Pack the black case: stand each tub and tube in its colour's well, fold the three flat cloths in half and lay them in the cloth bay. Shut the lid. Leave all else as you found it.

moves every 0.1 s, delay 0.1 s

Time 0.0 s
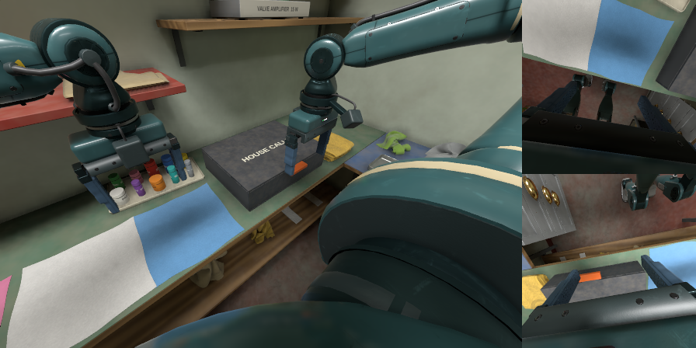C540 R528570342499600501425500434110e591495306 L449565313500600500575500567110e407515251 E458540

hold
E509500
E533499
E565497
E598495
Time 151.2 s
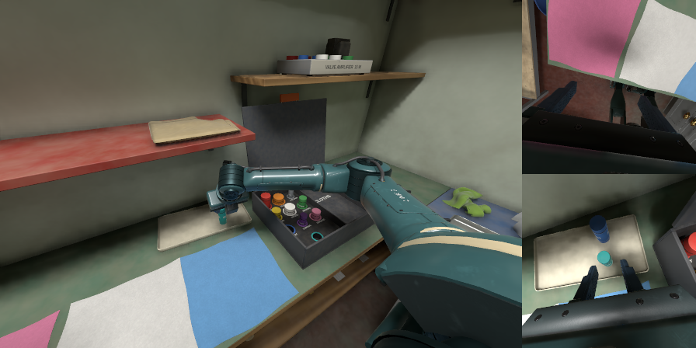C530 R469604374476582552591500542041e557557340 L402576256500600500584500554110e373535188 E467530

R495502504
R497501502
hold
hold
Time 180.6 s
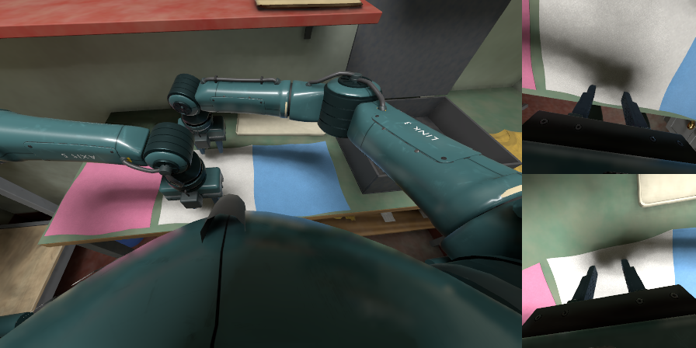C554 R463609349499598521600500507044e537551319 L466609303500600507600500507047e394540290 E492555

hold
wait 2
R500502500 L500502500
R500505499 L500505499
R500509499 L499510498
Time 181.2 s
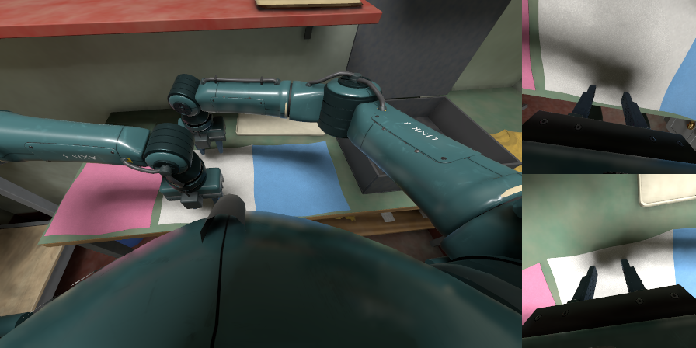C554 R463610349499598521600500507044e537551319 L466610303500600507600500507047e394540290 E492555

R500511498 L499512498
R500511498 L499511499e501504500
R500509499 L500510499e502502501
R500506500 L500507500
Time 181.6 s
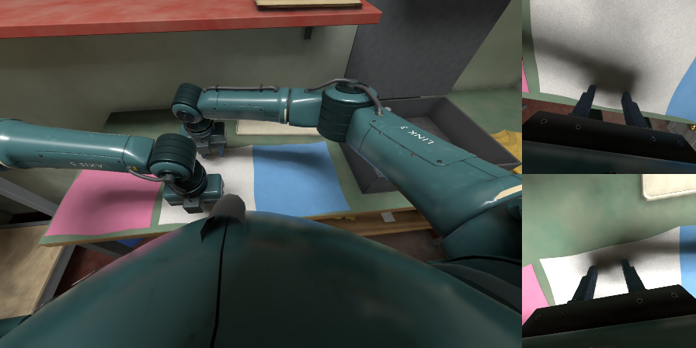C554 R463615348499598521600500507044e537554318 L466615302500600507600500507047e394543290 E492555

R500505500 L500505500
R500505500500500500503 L500503501
R500506500500500500503 L500503501500500500497
L500503501500500500496
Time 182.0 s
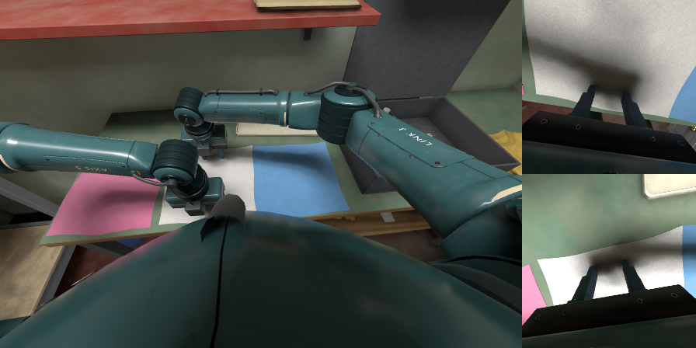C554 R463615349498598521600500507046e537554319 L466616303499600507600500507047e394543291 E492555

R500506499499500499500 L500503501500500500490
hold
L499503500500500500509
R500506500500500500497
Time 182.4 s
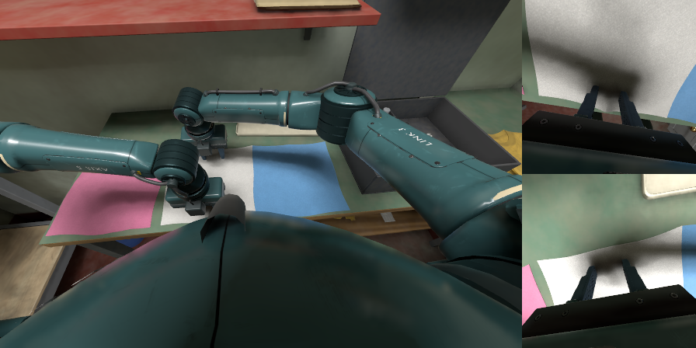C554 R463615348498598521600500507046e537554319 L466616303499600507600500507038e394543291 E492555

hold
hold
R500505500499500499500
R501504500499500499493 L499502501500500500490
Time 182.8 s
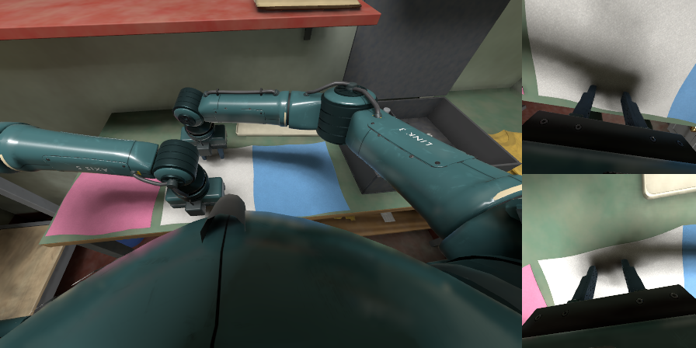C554 R463615348498598521600500507044e537554319 L466616303499600507600500507046e394543291 E492555

R501503500 L499502501500500500490
hold
L499502500500500500503
R501503500500500500492 L499502500500500500494
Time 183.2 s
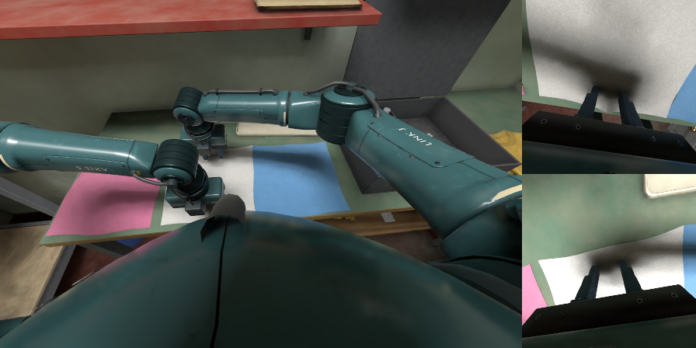C554 R463615348498598521600500507038e537554319 L466616303499600507600500507036e394543291 E492555

L500502500500500500490
L500502500500500500496
L500502500500500500503
R501503500499500499493 L500502500500500500492
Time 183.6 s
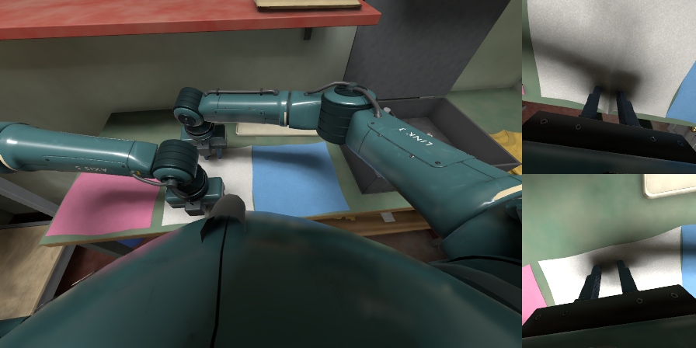C554 R463615348498598521600501507030e537554319 L466616302499600507600500507031e394543291 E492555

L500502500499500500490
L499502500499500500494
R501503500500500500500 L500502501500500500503
hold
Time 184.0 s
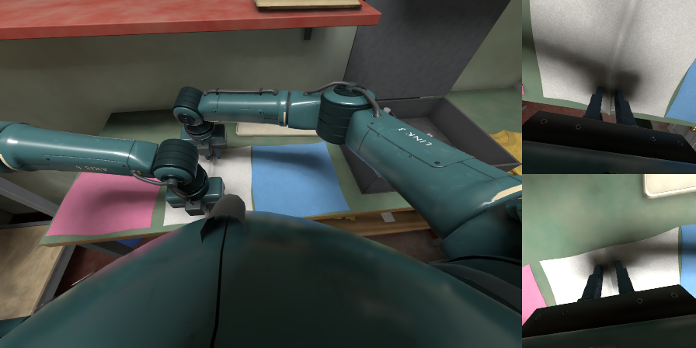C554 R463615348498598521600500507024e537554319 L466616302499600507600500507024e394543291 E492555

hold
R500503500500500499492 L499502500500500500490
L499502500500500500490
L500502500500500500491
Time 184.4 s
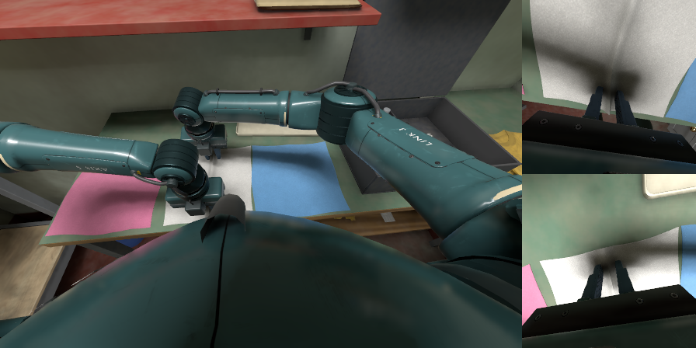C554 R463615348498598521600500507017e536554318 L466616302499600507600500507015e394543291 E492555

L500502501500500500503
hold
hold
R502503500500500500494 L500502500500500500491
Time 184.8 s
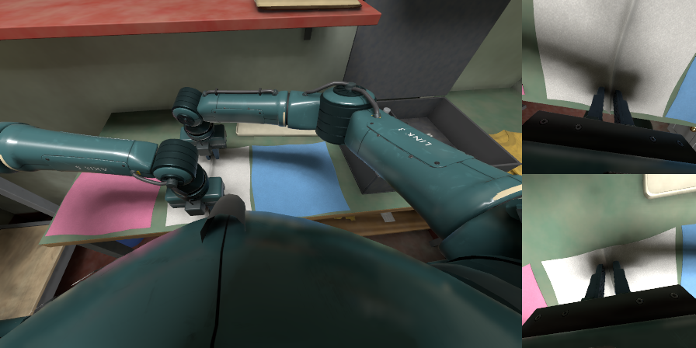C554 R463615348498598521600500507016e536554318 L466616303499600507600500507017e394543291 E492555

L500502500500500500491
R501503500499500499494 L500502500500500500493
L500502500500500500503
R501503500500500500500
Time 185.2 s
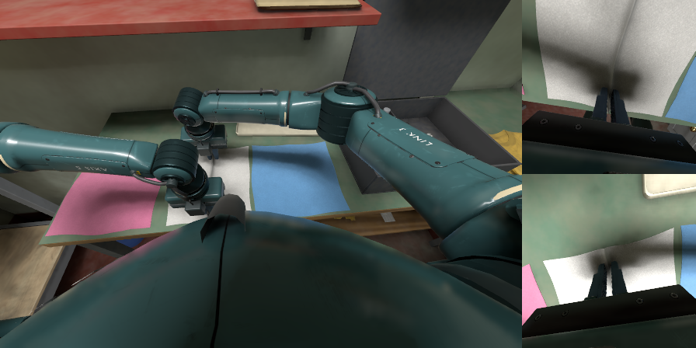C554 R463615348499598521600500507010e536554318 L466616303499600507600500507010e394543291 E492555

hold
R501503500500500500495 L499502500500500500495
R500503500499500499495 L499502500500500500495
hold
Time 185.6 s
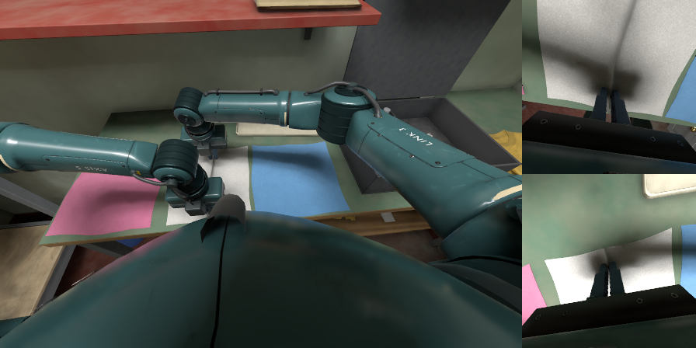C554 R463615348498598521600500507002e537554318 L466616302500600507600500507002e394543291 E492555

R501503500500500500500
hold
hold
hold
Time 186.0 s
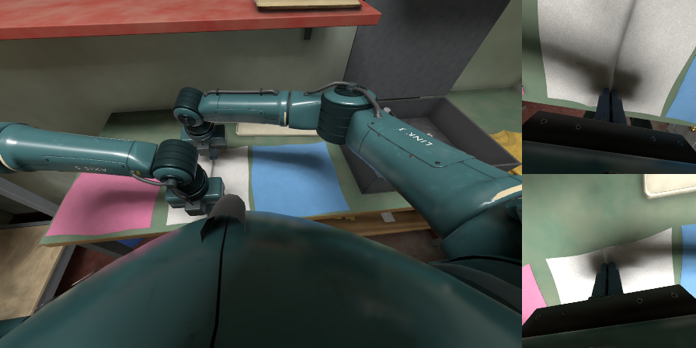C554 R463615348498598521600500507002e537554319 L466616302500600507600500507002e394543291 E492555

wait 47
R501502500 L499500500
R501499500 L499498500
R501495500 L500494501
R500491500501500500500 L500489501
R500488500 L500487500501501500500
R500487500501501500500 L500487500
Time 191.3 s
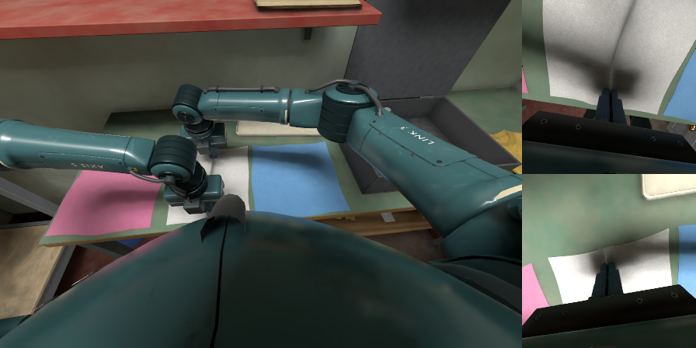C554 R463612348498598522600500507002e537553319 L466613303500600507600500507002e393541290 E492555

R500487500501501500500 L500487500
R500488500 L500487500
R500489500501500500500e499490502 L500488501
R500490500 L500489501
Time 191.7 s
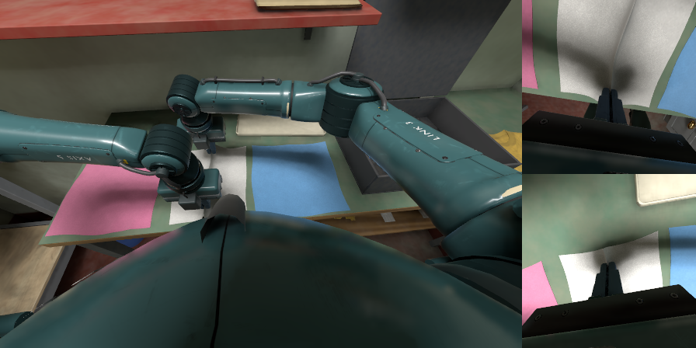C554 R463607348499597523600500506002e538549320 L466607303500600508600500506002e393538290 E492555

R500492500501500500500 L500492500501501500500
R500496500 L500495500
R500498500
hold
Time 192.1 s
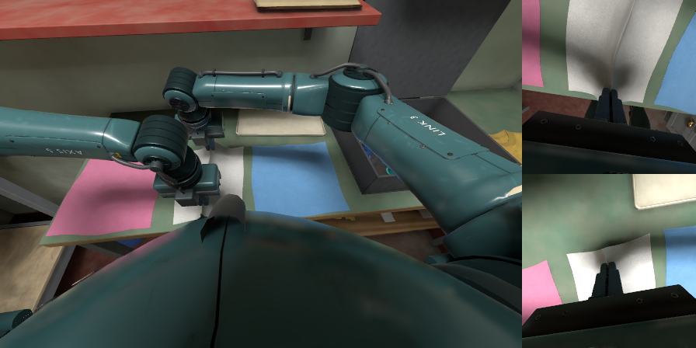C554 R464604348499597524600500506002e538548320 L466604303500600509600500505002e393536290 E492555

L500500500
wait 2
R500498500501500500500 L500498499
R500495499 L501496498
R501491497502501500500 L501492497502500500500
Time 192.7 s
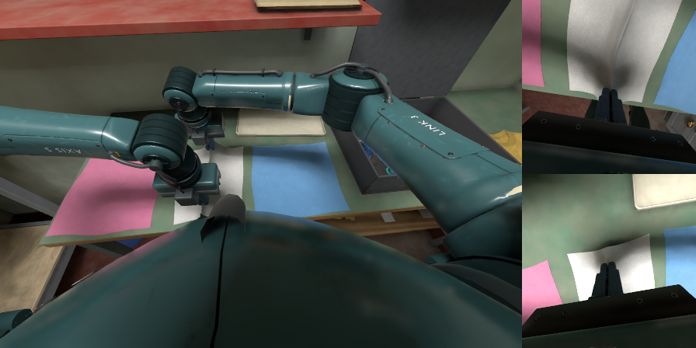C554 R464603348499597525600500506002e538547320 L466603302500600509600500505002e393536290 E492555

R502488495503501500500 L502488495
R502485493504500500500 L502484494502500501500
R502483493504500500500 L502483493503500501500
R503482493504500500500 L503482492503500500500
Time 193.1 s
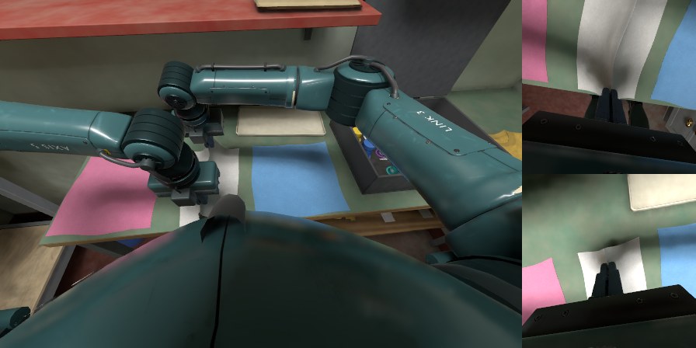C554 R464598345499596530600500505002e540544321 L467597300499599512600500505002e393532290 E492555

R504482492504500501500 L503482492503499500500
R504482492504500501500 L504482491503500500500
R505482491504500500500 L505483490502500500500
R506482490503500500500 L506482490502500500500
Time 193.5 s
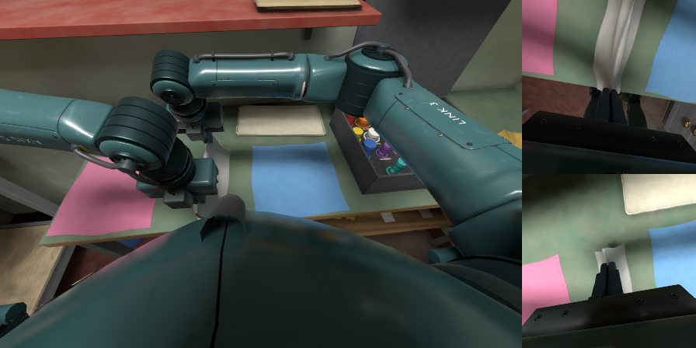C554 R466589342498593536600500505002e543540321 L468589296499599517600500505002e394528290 E492555

R506482490503500500500 L506482490502500501500e509483504
R506482491 L506482491502500501500
R506481492502500500500 L506481492
R506480494 L506480494501500500500
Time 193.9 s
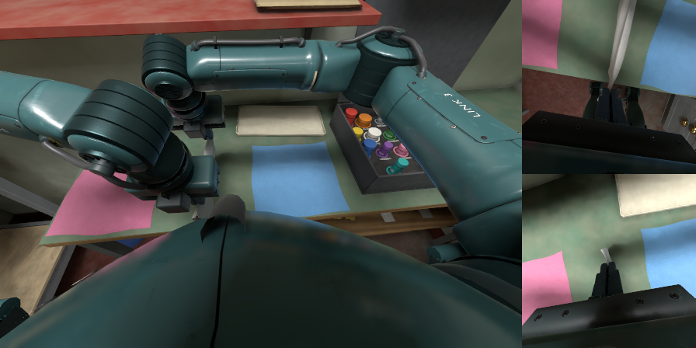C554 R468581337498592539600500506002e545536322 L471581292498598520600500505002e398521292 E492555

R505479496501500500500 L505479496
R504478498 L505478498
R504478500 L505478499
R504478500 L504479500
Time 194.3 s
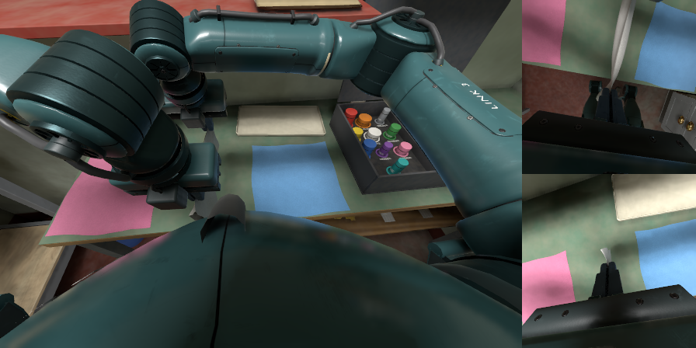C554 R471572336497591541600500506002e546531322 L473572290498598521600500506002e400515292 E492555

R504479500 L504479500
R504480500e504480498 L504480499
R504483500e505476497 L503483500
R503488500e502483497 L502488500
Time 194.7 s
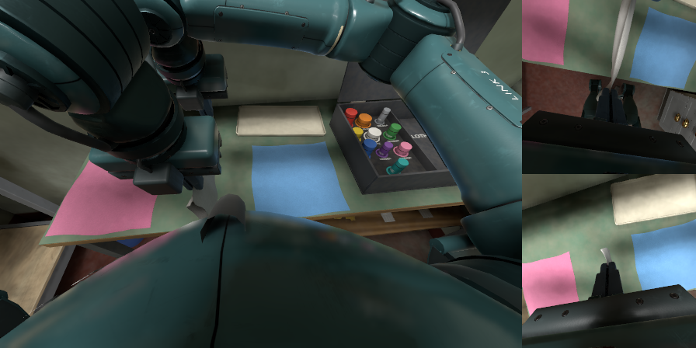C554 R472563335497591541600500506002e548523321 L475563290498598521600500506002e402510291 E492555

R501493500 L501493500
L501497500
R500499501
L500500500
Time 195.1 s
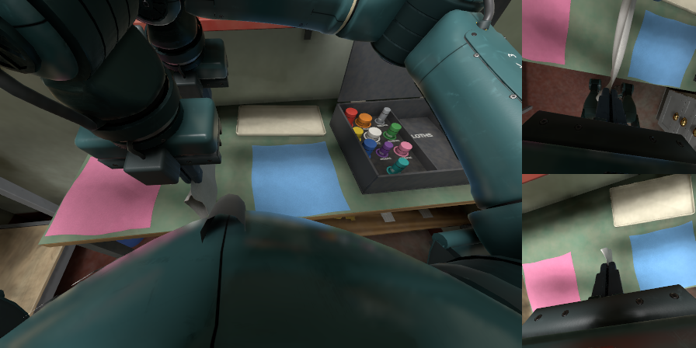C554 R473560335498591541600500506002e548521321 L476559290498598521600500506002e402509290 E492555

hold
hold
hold
B500499500
B500497500
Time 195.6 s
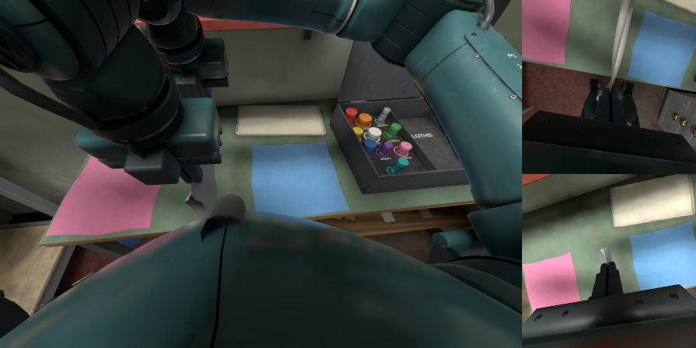C554 R473560336498591541600500506002e549521321 L475560290499598521600500506002e402509290 E492555

B500494500
B500491499
B500488499
B500485499
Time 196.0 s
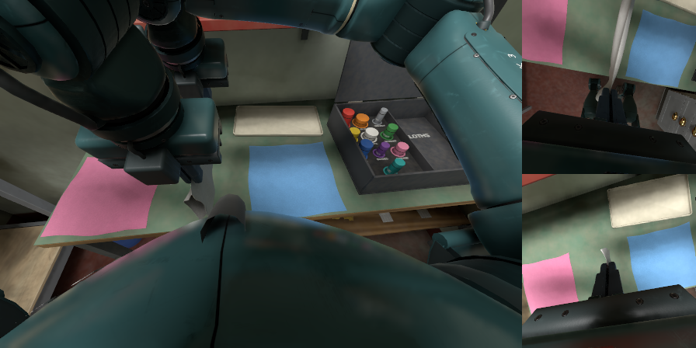C554 R473560336498591541600500506002e549521321 L475560290499598521600500506002e402509290 E492555

B500483499
B500480498
B500477498
B500474498
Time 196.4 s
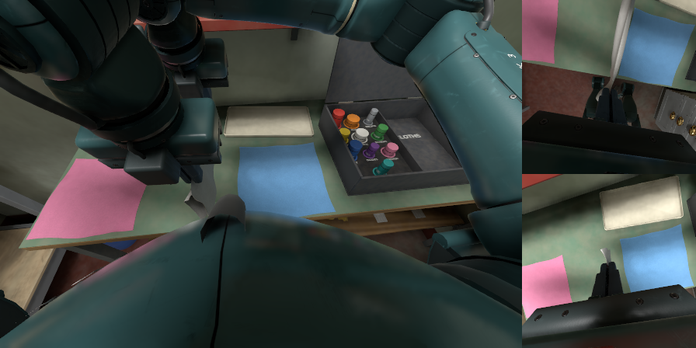C554 R473560336498591541600500506002e549521321 L475560290499598521600500506002e402509290 E492555

B500473498
B501471498
B501469498
B500466497
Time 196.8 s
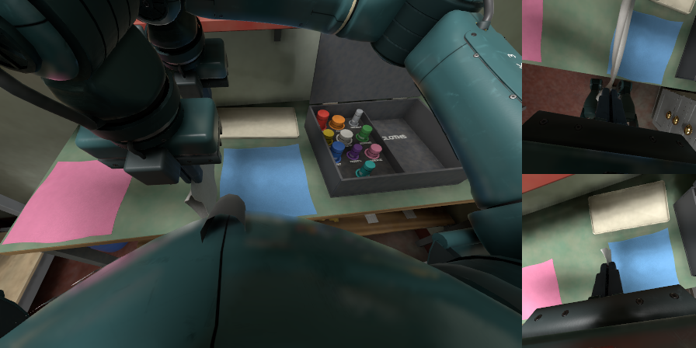C554 R473560336498591541600500506002e549521321 L475560290499598521600500506002e402509290 E492555

B500465497
B500464497
R500500500 B500464497
B500462497
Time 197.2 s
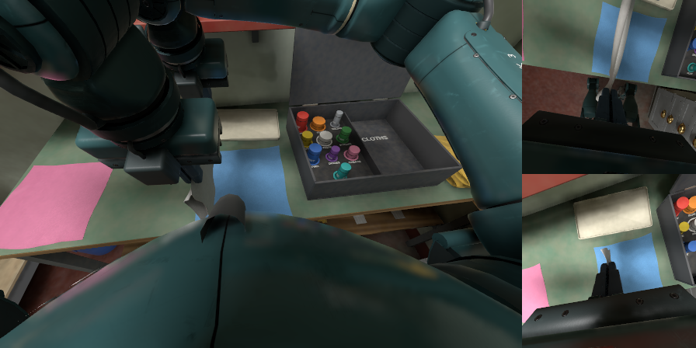C555 R473560335498591541600500506002e549521321 L475560290499598521600500506002e402509290 E492555

B501462497
B501461497
B500461497
B500461497
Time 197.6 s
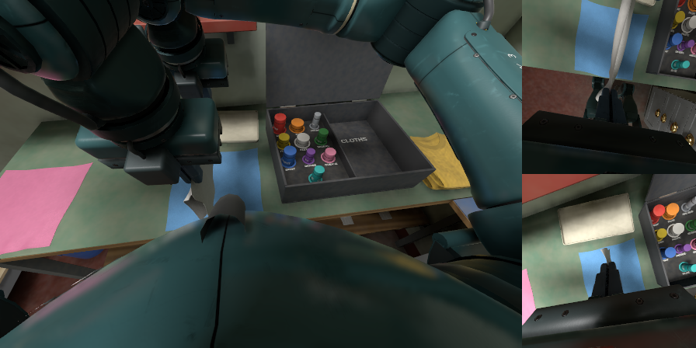C555 R473560335498591541600500506002e549521320 L475560290499598521600500506002e402509290 E492555

B500462497
B501463497
B501463497
B500464498
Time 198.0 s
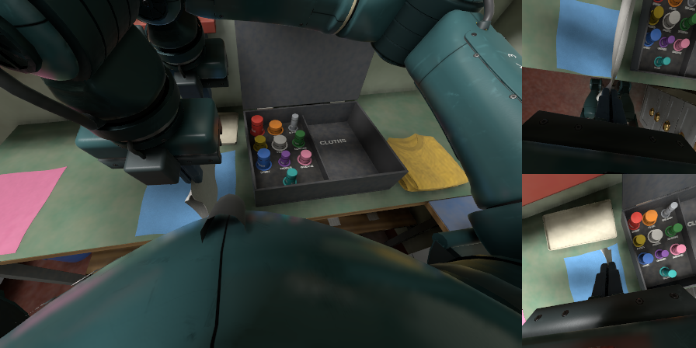C554 R473560335497591541600500506002e549521321 L475560290498598521600500506002e402509290 E492555

B500465498
B500467497
B500469497
B500471498
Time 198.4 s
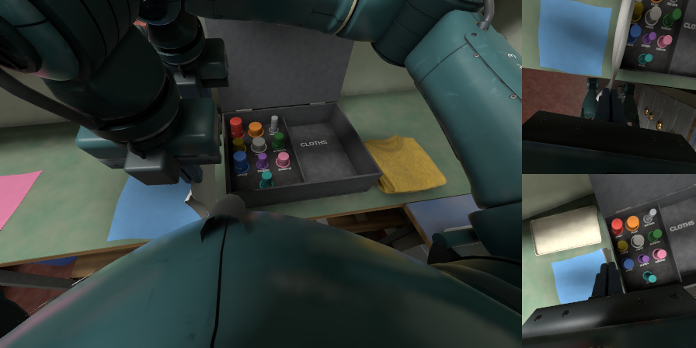C555 R473560335497591541600500506002e548521321 L475560290498598521600500506002e402509290 E492555

B501473498
B501475498
B500477498
B500479499
